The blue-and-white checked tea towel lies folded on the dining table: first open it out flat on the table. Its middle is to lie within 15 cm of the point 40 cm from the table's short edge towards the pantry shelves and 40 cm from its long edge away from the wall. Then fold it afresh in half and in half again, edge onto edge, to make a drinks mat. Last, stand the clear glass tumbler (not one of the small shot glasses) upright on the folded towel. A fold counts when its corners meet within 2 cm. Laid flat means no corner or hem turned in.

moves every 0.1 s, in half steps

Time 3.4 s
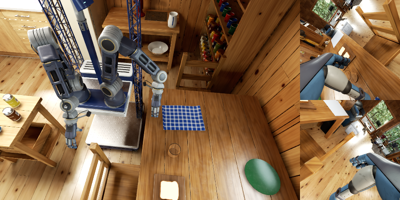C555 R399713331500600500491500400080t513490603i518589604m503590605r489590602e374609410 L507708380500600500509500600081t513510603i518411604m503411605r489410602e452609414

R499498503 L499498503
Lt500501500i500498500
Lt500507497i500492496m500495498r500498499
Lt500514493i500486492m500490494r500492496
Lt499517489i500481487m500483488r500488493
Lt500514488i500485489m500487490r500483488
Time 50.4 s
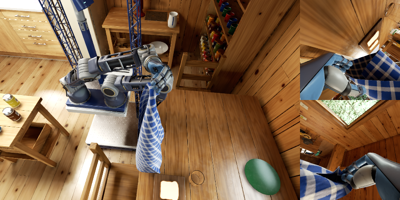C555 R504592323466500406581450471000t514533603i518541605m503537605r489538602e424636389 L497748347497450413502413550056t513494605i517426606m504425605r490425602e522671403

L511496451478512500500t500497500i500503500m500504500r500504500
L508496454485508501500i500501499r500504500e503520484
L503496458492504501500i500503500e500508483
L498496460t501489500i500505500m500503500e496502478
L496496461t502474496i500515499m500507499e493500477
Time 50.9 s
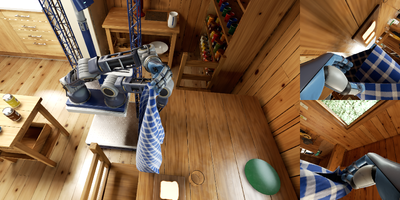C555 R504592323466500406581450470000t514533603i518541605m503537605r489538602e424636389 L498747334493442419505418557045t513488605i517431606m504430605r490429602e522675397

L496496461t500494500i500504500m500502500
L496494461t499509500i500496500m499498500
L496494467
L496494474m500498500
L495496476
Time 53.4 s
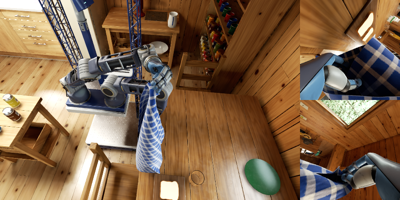C555 R504592323466500406581450471000t514533603i518541605m503537605r489538602e425636389 L497743321493443418505418557019t513478605i517447606m504446605r490445602e518672389

Lt500495500i500506500m500505500r500505500
Lt500495500i500506500m500505500r500505500
Lt500495500i500506500m500505500r500505500
Lt500495500i500507500m500505500r500505500
Lt500495500i500507499m500505500r500505500
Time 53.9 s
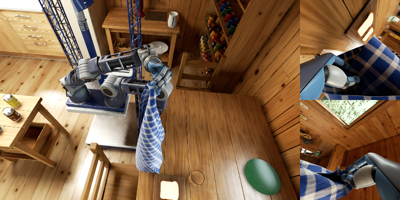C555 R504592323466500406581450471000t514533603i518541605m503537605r489538602e425636389 L497743321493442418505418557003t513471605i517456606m504453605r490453602e518672389

Lt500494500i500507499m500505500r500506500
L500498504502500499500t500494500m500505500r500506500
L500496513506500500500t500493500m500505500r500506500
L502494523508500499500t500491499i500504499m500505500r500505499
L504494528510500498500t501486495i499506498m500503498
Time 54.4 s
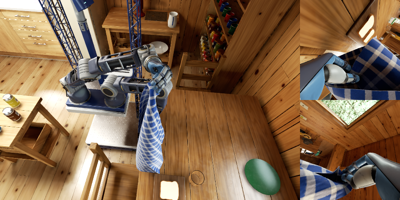C555 R504592323466500406581450471000t514533603i518541605m503537605r489538602e425636389 L498743324493446416505416553000t512468606i518457606m504458607r490461602e517669390

L505494526510500498500t504470486i498516493m500509495
L502494516506500500500t506455473i496526485m501515491
Lt508453470i496528483m502515491
hold
Lt507455470
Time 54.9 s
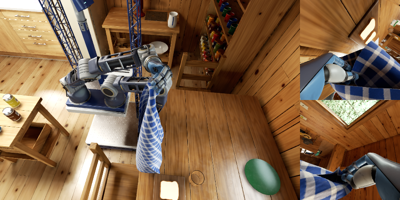C555 R504592323466500406581450470000t514533603i518541605m503537605r489538602e425636389 L498742326493450414504413550000t513464605i519456606m504461605r490462602e517665392

hold
hold
hold
hold
hold
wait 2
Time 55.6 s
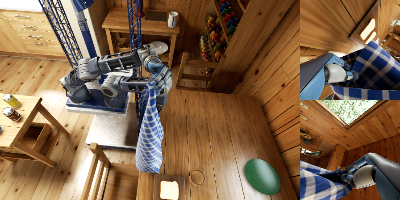C555 R504592323466500406581450471000t514533603i518541605m503537605r489538602e425636389 L498742326493450414504413550000t513463605i519456606m504461605r490462602e517665392

hold
hold
hold
hold
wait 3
R500494504501494497500 L511490519506502500500
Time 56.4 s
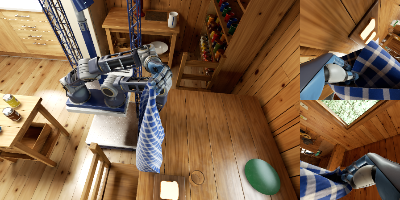C555 R504592323466500406581449471000t514533603i518541605m503537605r489538602e425636389 L498742326493450414505413549000t513463605i519456606m504461605r490462602e517665392

R501490504502488493500 L524482540512502498500
R503484503504482488500 L538472562518504497500
R507482502505476485500 L548466576523504498500
R505480502506472483500 L553460585525504497500
R504480500506472481500 L554460587526506496500
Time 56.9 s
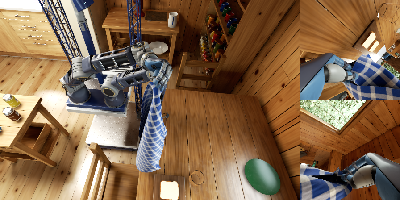C555 R506588323486508401579440484000t514533603i518541605m503537605r489538602e419633387 L511735344488468406504405531000t513463605i519456606m504461605r490462602e509647403

R506484500506472481500 L554460587526506496500
R507486502506472483500 L553460585526504496500
R507488502506472483500 L551458585526504496500
R509492501506474483500 L551456585526504496500
R509496501511474483500 L550458586526504496500
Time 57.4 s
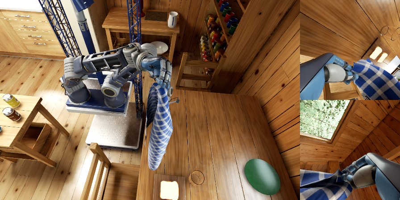C555 R510586322513514402570428499000t514533603i518541605m503537605r489538602e412630383 L525725367484494402501400506000t513463605i519456606m504462605r490462602e496630411

R509498501515476484500e485502478 L550460586526504495500
R506498500520478484500 L548460587528504494500
R508502499522478485500 L548456587528502496500
R509504501523478487500 L546454587528502496500
R508506499525478486500 L544452588528502494500
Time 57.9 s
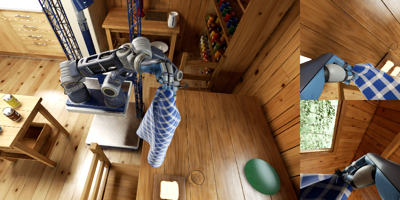C555 R513588322536529411559419497000t514533603i518541605m503537605r489538602e409631379 L539715390482520404496402480000t513463605i519457606m504462605r490462602e488624414

R508506499525478486500 L543450586529502493500
R508510499523480487500 L542448584529502493500
R508512499523480487500 L544446582528502494500
R511514500525478486500 L544442582528502496500
R512516498525478486500 L543440580528502496500
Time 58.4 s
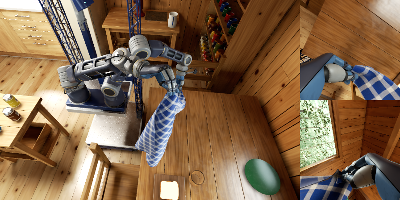C555 R517592321556542429550414488000t514533603i518541605m503537605r489538602e408633374 L551701413482547413490412454000t513463605i519457606m504462605r490462602e486622416

R514520497525478486500 L543440576529502493500
R515522499527478486500 L545440573529502493500
R516528498525478486500 L548438570531502492500
R523536498513482495500e507528474 L551438568534502489500
R529546498501488502500e516530479 L554440565537500484500
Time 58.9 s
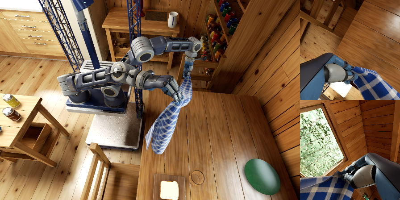C555 R523601320572548449545413481000t514533603i518541605m503537605r489538602e408639368 L565686432486572432483430430000t512462605i519457606m504462604r490462602e489625417

R535554497494492507500e518528485 L556442562537498480500
R538560499490494508500e521528488 L557440560536498478500
R540566498491494510500e524530489 L558442553536500478500
R542572497489494511500e525534488 L558444547538500477500i495528483
R542570497488494509500 L556448536538500477500
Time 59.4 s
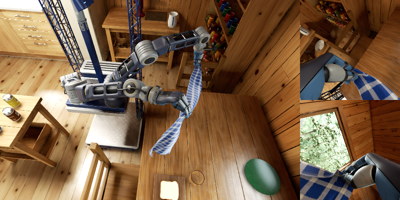C555 R535619319571550449553416492000t514533603i518541605m503537605r489538602e414647364 L582671447503592461472463411000t512462605i519457606m504462604r490462602e494629415

R540570498488494509500 L552452532536500478500
R540570498490496508500 L552458532535500478500
R542574499490496508500 L552460530533500479500
R547580499489498506500 L554468525530502482500
R549584499489498504500 L555472520528502483500
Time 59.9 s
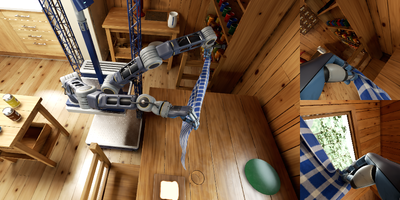C555 R547640317569549447559419501000t513534603i519541605m503537605r489538602e423658363 L597661454520597490468497405000t512462605i519457606m504462604r490462602e500634413

R549586501489498504500 L553480516528502483500
R547582499487500505500 L549484511528504483500
R537564501491500504500 L539490507520504486500
R523542500494500502500 L526492505514502491500
R509520501496500501500
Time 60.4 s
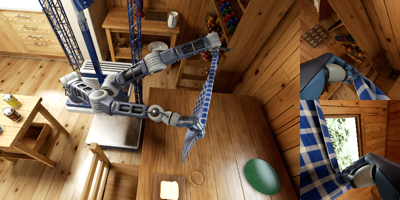C555 R557658317568547444562422508000t513534603i519541605m503538605r489538602e434671367 L608658456532595507466518408000t512462605i519457606m504462604r490462602e506641411

L501496504503500497500
hold
L497498503
hold
hold
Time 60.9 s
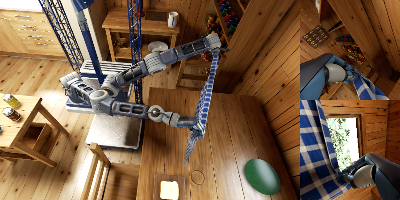C555 R557658317567548443562422508000t513534603i519541605m503538605r489538602e434671367 L608658456532594508466519408000t512462605i519457606m504462604r490462602e506641410

hold
hold
hold
hold
hold
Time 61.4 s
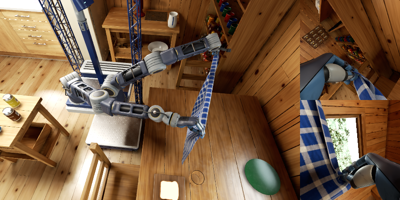C555 R557658317567548443562422508000t513534603i519541605m503538605r489538602e434671367 L608658456532594508466519408000t512462605i519457606m504462604r490462602e506641410

hold
hold
hold
hold
hold
